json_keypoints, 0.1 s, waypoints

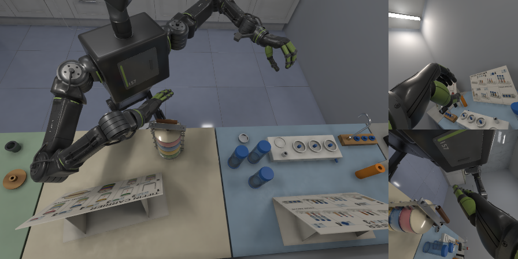R 328 -42 1152, 31 52 -80, -75 65 13, 29, tips 56 104 74, 27 142 99, 4 153 102, -17 145 98, -40 122 87. L 448 434 1246, 79 -8 -61, -61 -11 -78, 29, tips 15 -24 124, 21 -69 125, 4 -68 125, -12 -70 122, -28 -71 109. Base. Camera 669 -221 1764, -34 34 -87, 62 78 7
{"right": {"points": [291.0, -104.3, 1247.7, 346.5, -58.4, 1148.6, 309.9, -26.4, 1155.0], "thumb": [55.9, 103.6, 74.3], "index": [26.8, 142.3, 98.7], "middle": [4.3, 153.0, 102.1], "ring": [-17.5, 144.5, 97.5], "little": [-39.8, 121.9, 86.7]}, "left": {"points": [352.6, 443.2, 1319.0, 432.7, 431.0, 1227.1, 462.7, 436.6, 1265.7], "thumb": [14.9, -24.5, 124.2], "index": [21.1, -69.1, 125.3], "middle": [3.8, -68.3, 124.8], "ring": [-12.2, -69.7, 121.6], "little": [-27.7, -71.4, 109.4]}, "base": [0.0, 0.0, 0.000]}

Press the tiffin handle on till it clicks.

{"right": {"points": [309.7, -110.0, 1239.1, 348.5, -66.6, 1131.3, 313.0, -33.8, 1143.2], "thumb": [55.7, 103.6, 74.2], "index": [26.9, 143.8, 96.0], "middle": [4.3, 153.2, 101.9], "ring": [-17.4, 144.4, 97.7], "little": [-40.2, 123.7, 83.8]}, "left": {"points": [353.2, 443.9, 1318.6, 433.1, 431.6, 1226.5, 463.4, 437.1, 1265.5], "thumb": [14.8, -25.1, 124.2], "index": [21.1, -68.7, 125.4], "middle": [3.8, -68.4, 124.7], "ring": [-12.7, -69.9, 121.1], "little": [-27.6, -71.1, 109.3]}}
